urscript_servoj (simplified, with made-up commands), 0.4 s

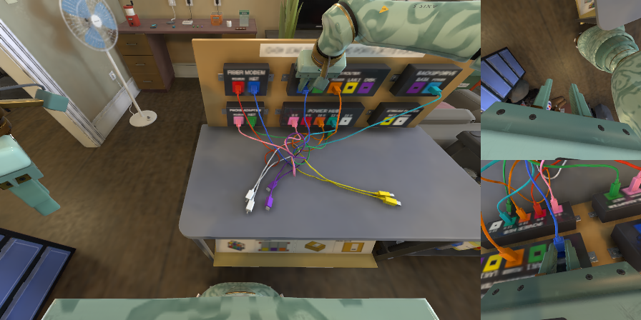R joints 117 32 -109 79 -116 77 -152, 667 -207 211, 48 0 -88, 2 100 0, 16. L joints 144 75 -113 140 -110 134 -21, 272 317 233, -17 12 -98, -58 -81 0, 34. Torso joints 309. Base. Head 0 51. Camera 154 0 479, 63 0 -78, 0 -100 0
right: servoj([2.0462, 0.5605, -1.8968, 1.3796, -2.0242, 1.3459, -2.6452])
right: rq_move(217)
left: servoj([2.5206, 1.3017, -1.9754, 2.4362, -1.9247, 2.3422, -0.3633])
left: rq_move(176)
set_torso([0.309])
set_base([0.000, 0.000, 0.0000])
set_head([-0.0009, 0.8938])

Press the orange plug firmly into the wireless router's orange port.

right: servoj([2.0468, 0.5596, -1.8989, 1.3803, -2.0245, 1.3487, -2.6450])
right: rq_move(176)
set_base([0.000, 0.000, -0.0005])
set_head([0.0008, 0.8933])
